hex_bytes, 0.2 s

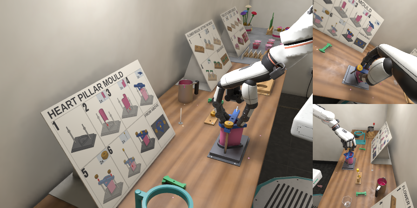R 230 424 724, 0 100 0, -80 0 60, 29, tips 21 41 177, 34 92 178, 9 90 177, -14 57 94, -30 55 85. Base. Camera 560, 0 46 89, 100 0 0

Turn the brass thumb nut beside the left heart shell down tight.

8728AE806800800800DB48008008007F97EE7F0800800800800800800800800800800800800
